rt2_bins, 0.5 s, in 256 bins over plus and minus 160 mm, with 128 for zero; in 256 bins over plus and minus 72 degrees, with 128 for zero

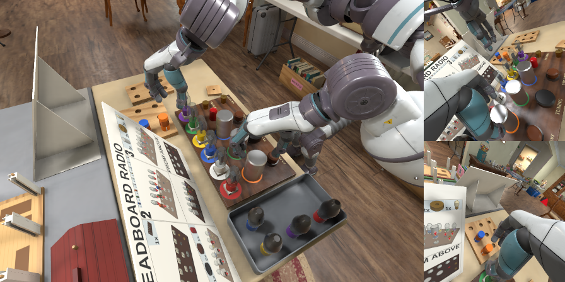R 883 156 196, -1 0 -100, 65 -76 -1, 47, tips 22 24 153, 30 91 155, 5 92 155. L 701 357 141, -1 0 -100, -89 46 1, 64, tips 21 -16 153, 30 -100 155, 5 -100 155. Camera 921 612 562, -21 -59 -78, -95 33 1

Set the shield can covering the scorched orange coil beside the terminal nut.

0 150 80 129 128 128 84 154 128 128 128 128 128 128 128 128 128 128 128 128 128 128 128 119 128 128 128 128 128 128 128 128 128
